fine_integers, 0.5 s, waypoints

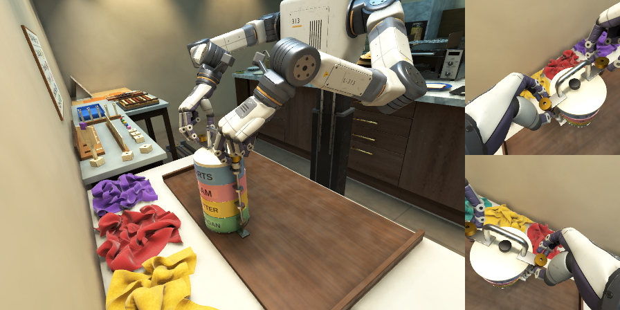R 666 17 250, 5 26 -96, 98 -19 0, 27, tips 13 26 124, 24 69 126, 6 67 125, -10 40 58, -22 40 52. L 693 182 251, -11 -25 -96, -93 37 1, 27, tips 14 -26 124, 24 -68 126, 7 -69 125, -9 -40 58, -22 -40 52. Base. Camera 1019 556 488, -58 -69 -43, -73 68 -10
66631,1736,25005,-22755,-18762,-3068,2728,1299,2571,12384,2385,6882,12582,648,6716,12505,-977,4014,5773,-2187,4030,5234,69327,18242,25087,16284,-24067,2151,2743,1435,-2605,12412,2438,-6794,12561,666,-6903,12524,-915,-3979,5772,-2187,-4048,5217,0,0,0

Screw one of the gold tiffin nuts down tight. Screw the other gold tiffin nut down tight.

66825,1587,24994,-13394,-25577,-1834,2613,1296,2675,12388,2383,6894,12580,646,6676,12488,-1004,4074,5792,-2089,4059,5196,69195,18004,25208,26227,-14264,3598,2667,1438,-2567,12407,2413,-6760,12547,666,-6766,12522,-994,-4052,5727,-2168,-4046,5226,-10,-7,-4
